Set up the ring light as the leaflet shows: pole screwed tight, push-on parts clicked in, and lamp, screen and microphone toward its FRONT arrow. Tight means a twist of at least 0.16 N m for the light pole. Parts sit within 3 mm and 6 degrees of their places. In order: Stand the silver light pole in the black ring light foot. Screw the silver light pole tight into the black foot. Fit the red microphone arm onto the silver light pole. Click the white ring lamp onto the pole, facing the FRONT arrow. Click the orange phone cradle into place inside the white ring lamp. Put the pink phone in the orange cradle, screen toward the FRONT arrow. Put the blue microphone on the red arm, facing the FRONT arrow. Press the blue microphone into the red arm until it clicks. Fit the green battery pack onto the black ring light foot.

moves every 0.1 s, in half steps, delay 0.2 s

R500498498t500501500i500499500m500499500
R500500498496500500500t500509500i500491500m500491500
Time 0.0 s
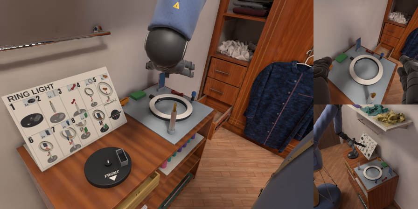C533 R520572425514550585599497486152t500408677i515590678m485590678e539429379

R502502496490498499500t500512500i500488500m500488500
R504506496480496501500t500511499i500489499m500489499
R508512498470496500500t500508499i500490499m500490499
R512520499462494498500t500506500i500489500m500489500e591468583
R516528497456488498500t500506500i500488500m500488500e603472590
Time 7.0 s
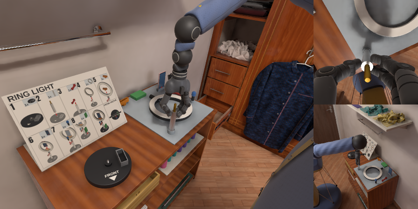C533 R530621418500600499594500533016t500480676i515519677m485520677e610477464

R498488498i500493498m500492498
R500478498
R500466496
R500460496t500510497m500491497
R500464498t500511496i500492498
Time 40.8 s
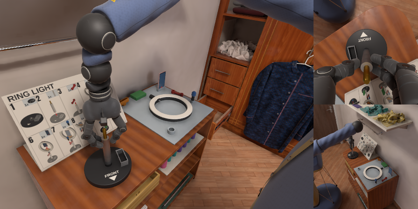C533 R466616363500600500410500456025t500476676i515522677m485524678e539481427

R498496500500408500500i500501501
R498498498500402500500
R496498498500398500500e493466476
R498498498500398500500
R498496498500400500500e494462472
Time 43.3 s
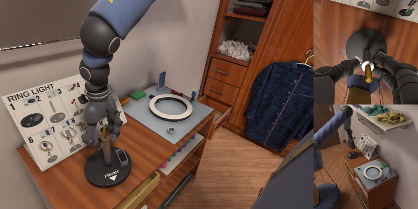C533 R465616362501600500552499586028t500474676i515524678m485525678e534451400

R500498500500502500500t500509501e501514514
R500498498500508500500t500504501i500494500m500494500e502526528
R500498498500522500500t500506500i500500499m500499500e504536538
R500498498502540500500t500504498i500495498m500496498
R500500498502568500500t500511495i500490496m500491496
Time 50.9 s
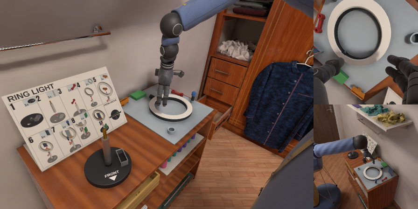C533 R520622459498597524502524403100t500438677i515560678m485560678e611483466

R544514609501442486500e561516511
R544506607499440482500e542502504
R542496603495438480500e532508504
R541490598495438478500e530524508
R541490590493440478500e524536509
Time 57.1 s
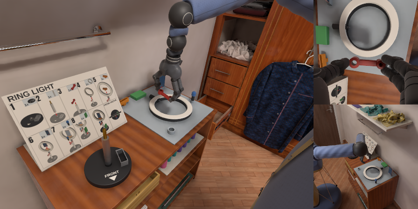C533 R517609438493598518576517437074t500451676i515546678m485548678e613487467

R432482388502510500500e382488463
R432480390500512498500e378490455
R432478392500512498500e383488449
R434474396498512496500e391486446
R438472398498512496500e395472436
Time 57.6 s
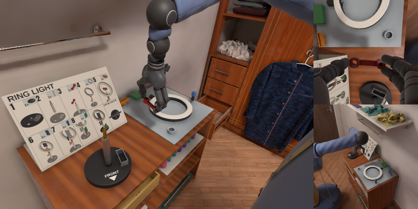C533 R499605409495598520569517429074t500451676i515546678m485548678e580482456

R439468402496512494500e400440418
R441468403496514492500e407420405
R439462402494514492500e414412391
R440460400495514490500e422428393
R439456402493514490500e430436392
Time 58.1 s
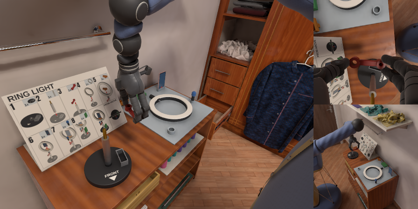C533 R483597382505598517560511421074t500451676i515546678m485548678e552464431

R439454404493516488500e435460404
R449470417493514490500e442494429
R462506434492512492500
R476528461
R489532483498502498500
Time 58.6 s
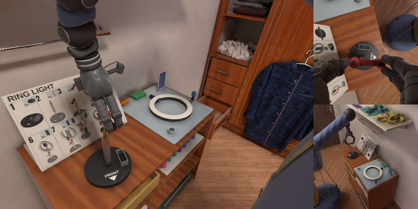C533 R470589360516598511551501414074t500451676i515546678m485548678e538455410

R500522496
R504510498
hold
hold
hold
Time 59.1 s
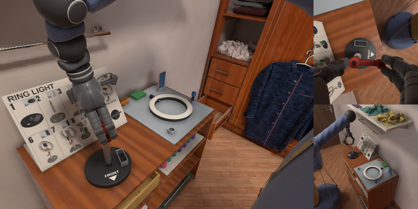C533 R468595357518598509549499413074t500451676i515546678m485548678e532462407

hold
R500498500
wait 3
R504498500
R506498500498502502500
R506500500
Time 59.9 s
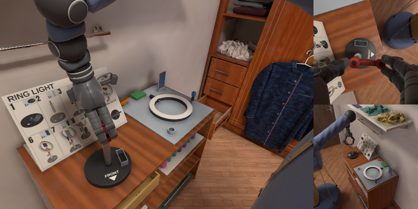C533 R468595357518598509549499413074t500451676i515546678m485548678e532462408

R504504500498500502500
R502508498
R500510498
R500510496
R500510496
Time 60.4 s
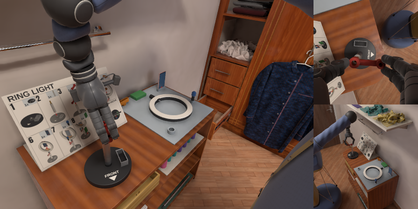C533 R468597357517598507549498413074t500451676i515546678m485548678e533463410

R500508498
R500508498
R502508498
R502508498
R500508498
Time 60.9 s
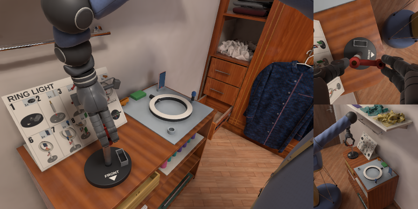C533 R468600357517598507549498413074t500451676i515546678m485548678e532465410

R500510496
R500510496
R500508498
R500508498
R502508498
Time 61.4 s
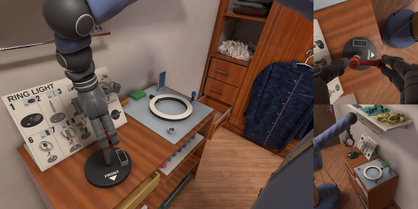C533 R468603357517598507549498413074t500451676i515546678m485548678e531467411

R502510498
R500510498
R500508498
R500508498e496502496
R500508498e496502496
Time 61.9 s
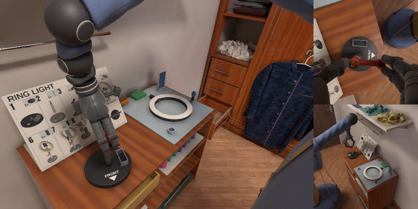C533 R468606357517598507549498413074t500451676i515546678m485548678e531470411

R500508498e496508500
R500508498e496512502
R500508498
R500498498
hold
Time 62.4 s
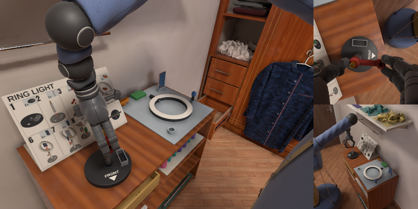C533 R468608357517598507549498413074t500451676i515546678m485548678e530470410

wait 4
Rt500519497i500486498m500482498
Rt500508499i500494499m500493499
Rt500499500i500501500m500501500
Rt500498500i500502500m500502500
Rt500497500i500503500m500503500
Rt500497500i500504500m500503500
Rt500492500i500511500m500508500
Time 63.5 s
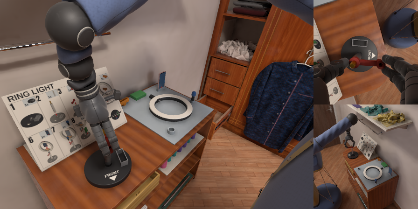C533 R468608357517598507549498413078t500449676i515548678m485551678e530470410

Rm500508500
Rt500496500i500506500m500504500
hold
Rm500499500
hold
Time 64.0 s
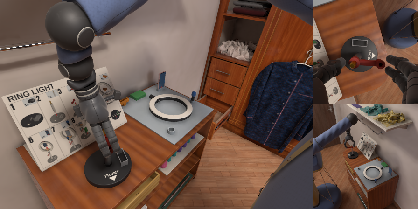C533 R468608357517598507549498413094t500441676i515558678m485558678e530470410

hold
R500486496
R498472496
R494454494
R490440493
R490424491
R493414488e515448481
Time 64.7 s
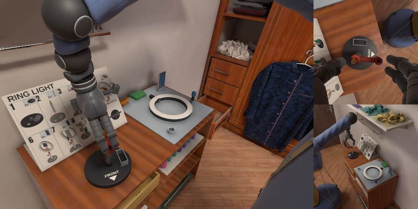C533 R467599357516598507549498413094t500441676i515558678m485558678e532465409

R505422484e517440477
R515438481e520432469
R517456483e517448475
R513470489
R504486494
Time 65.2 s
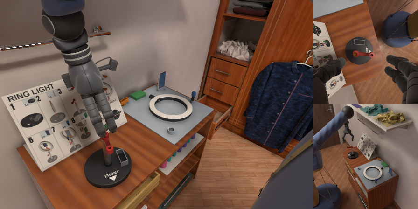C533 R469581353516598508549499413094t500441676i515558678m485558678e537449403

hold
R500498498
hold
hold
hold
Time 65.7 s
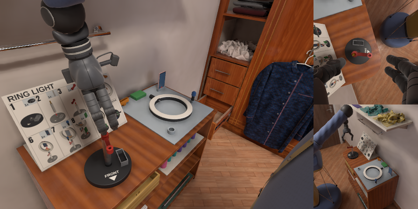C533 R469579353517598507549498413094t500441676i515558678m485558678e538447403

hold
R500500496
hold
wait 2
B497501500
B489505500
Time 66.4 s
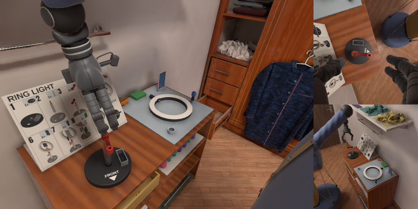C533 R469580352517598507549498413094t500441676i515558678m485558678e538448403

B477511500
B466516501
B456521501
B449524501
B444526501
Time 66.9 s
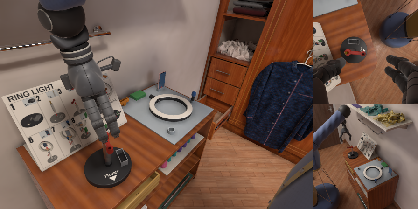C533 R473580340517598507549498413094t500441676i515558678m485558678e542447388

B443526501
B445526501
B449524501
B456521501
B465516500
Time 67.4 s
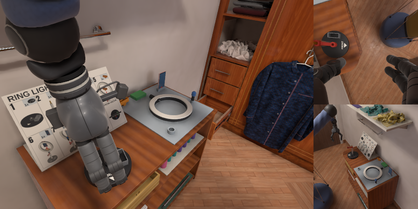C533 R482579308516598507549498413094t500441676i515558678m485558678e551448357

B476511500
B489505500
R502498502
hold
hold
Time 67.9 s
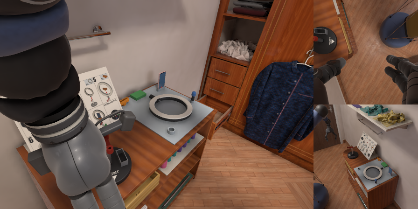C533 R486580294517598508549499413094t500441676i515558678m485558678e554448345

hold
hold
hold
hold
R501502512502506500500t500502500i500497500m500498500
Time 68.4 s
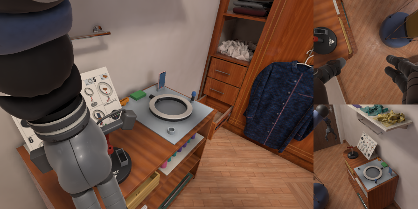C533 R486579294516598507549498413094t500441676i515558678m485558678e554448345

R505506526502512500500t500510500i500489500m500489500
R507512546504522502500t500511500i500487500m500488500
R510518567506530502500t500512500i500488500m500488500
R513524589506540502500t500511500i500488500m500488500
R514530603506550502500t500511500i500488500m500488500e530534564
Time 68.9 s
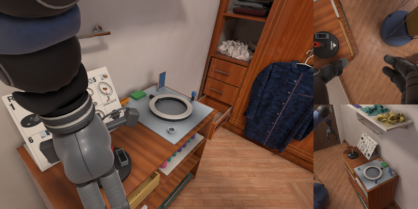C533 R487582302517598507538501408075t500451676i515547678m485548678e557451352

R516534613508554502500t500502500i500498500m500498500
R517534617508556500500t500509499i500493499m500493499
R517536617508558500500t500501500i500499500m500499500
R517536617508558502500t500508499i500493499m500493499e539544562
R517536617508558502500t500501501i500498501m500498501e541544558
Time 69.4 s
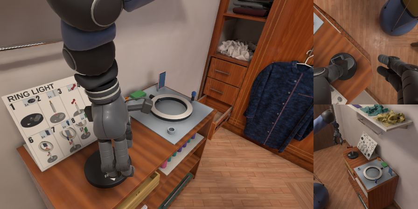C533 R491591332519598504491506401051t500463676i515536677m485537678e567461370

R517536617506558502500t500506499i500496499m500495499e543548558
R518538615504560502500t500499501i500501501m500500501e543554558
R520540615502560502500e545556557
R522540615500560502500e551560557
R524542614498560502500e553562555
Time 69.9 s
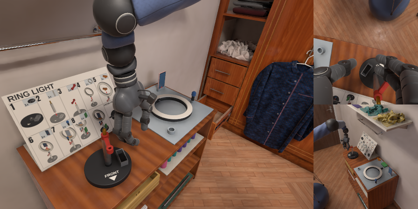C533 R495602364518598498439510421043t500467676i515533678m485533678e580473386

R524542612498562504500e555564553
R522542609496562504500e557566549
R522538611496558506500e554562543
R520534615498552506500
R517528619502546504500
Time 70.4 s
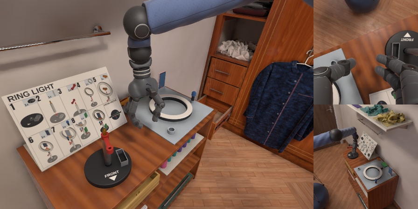C533 R501614395512598485406506467046t500466677i515534678m485534679e595489400

R513524619504540504500
R509518619506534504500
R507512621510530503500e488528499
R503508620512524501500e474526493
R501506620514520501500e461530488
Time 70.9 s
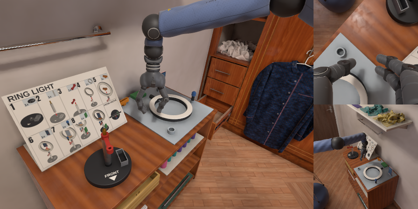C533 R504621425502598482400503503046t500466677i515534678m485534679e601499405

R499504622514518501500e447534481
R497502620516516501500e430540470
R496504610516512499500
R494508598516508499500
R494524572512506499500
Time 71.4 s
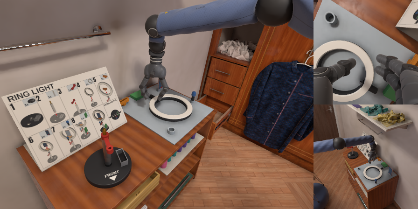C533 R505625462500600492403501525046t500466677i515534678m485534679e587508399

R496546544510502499500
R495550518
R498536502
R498518494
hold
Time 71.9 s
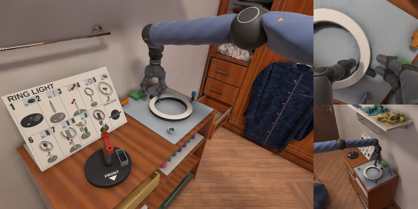C533 R505635478500600499404501529046t500466677i515534678m485534679e573524392

hold
hold
hold
hold
hold
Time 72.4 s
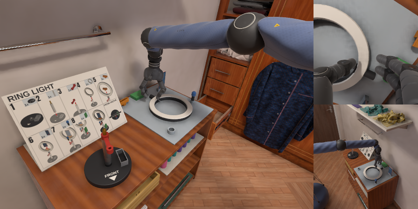C533 R504637478500600500404500528046t500466677i515534678m485534679e573525391

R507496488
hold
hold
hold
R504506492500502500500
R506518492
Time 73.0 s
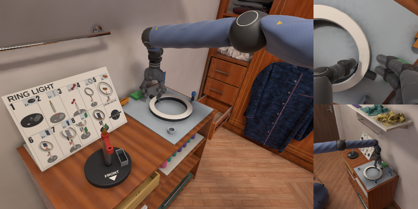C533 R504637477500600500404500528046t500466677i515534678m485534679e575524392

R506530492
R506536492
R506532492502500502500
R506520494
R508508494
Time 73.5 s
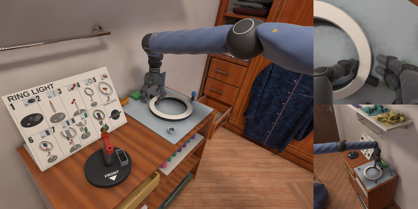C533 R505644477500600500404500529046t500466677i515534678m485534679e574529392

R504502492
hold
hold
hold
R506496496t500505500i500495500m500494500
Rt500512500i500487500m500487500
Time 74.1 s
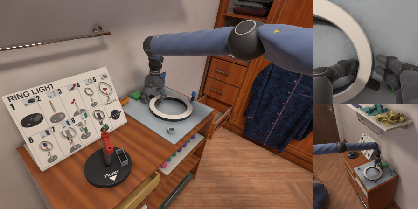C533 R505646477499600500404499529046t500466677i515534678m485534679e576530393

Rt500502499i500499499m500498499
Rt500511496i500491497m500491497
Rt500524491i500481494m500481493
Rt500536483i500471489m500470488
Rt500536482i500472489m500469488
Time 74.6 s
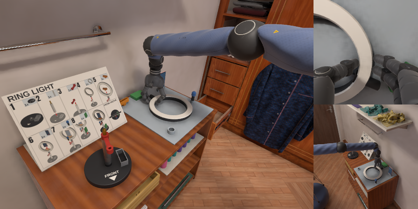C533 R505646477499600500404499529027t500475675i515524677m485525677e576530393

R504486492
R504472492e486498493
R504454494e488486495
R504444492e492478498
R506440492498500498500e488478493
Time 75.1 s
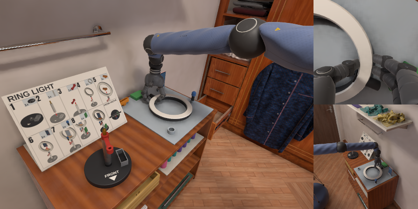C533 R505644477499600500404499529023t500477675i515522677m485523677e577528394

R506440492
R506454492
R506466494500502498500
R506486492
hold
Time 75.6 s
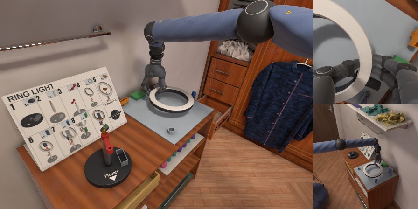C533 R505630477499600500404499529023t500477675i515522677m485523677e581516396

R504496492
hold
R504496494500500496500
hold
R502496492
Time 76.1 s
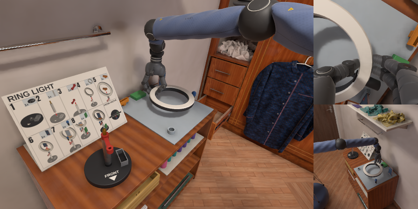C533 R505629477499600500405499530023t500477675i515522677m485523677e581515396

R506496492498502498500
R509492486496506502500
R507488478494512506500
R512480469489522509500
R508474458483530513500
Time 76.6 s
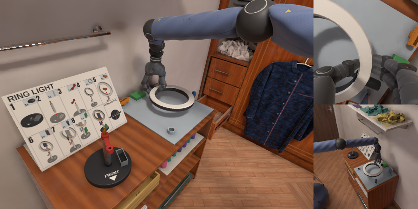C533 R505628476498600499405499533023t500477675i515522677m485523677e583515398

R509466452481538519500e594490545
R509466446479540521500e615496551
R511464445477542523500e624512545
R507466442477542525500e626532539
R505462444476542527500e630540533
